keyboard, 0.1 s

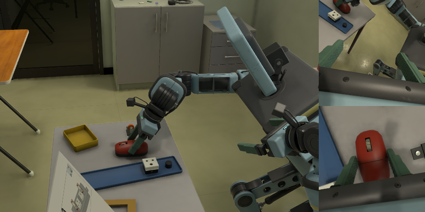R -75 698 987, -51 86 -6, -12 -1 99, 60. L 270 494 755, -41 48 78, 77 -27 57, 110. Camera 734, 1 48 88, 100 -3 0

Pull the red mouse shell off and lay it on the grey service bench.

R> d4 r9 s2 q2 x10 L> a3 f2 w2
